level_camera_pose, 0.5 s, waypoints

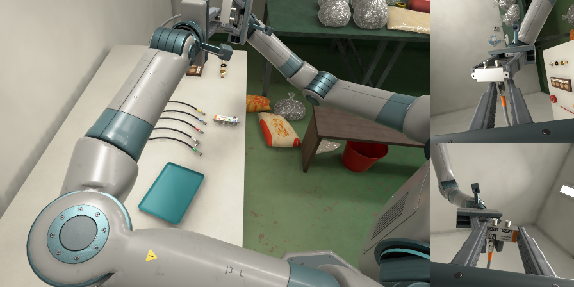R 32 296 692, -30 -52 -80, 16 -86 49, 54. L -2 306 685, 29 19 94, -6 98 -18, 21. Camera 1584, 0 76 65, 100 0 0
R508574423470448420516414549054 L499576421529519594494598482021

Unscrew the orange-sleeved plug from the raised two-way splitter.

R508572422466489407504401511044 L500575421524558578483581445000
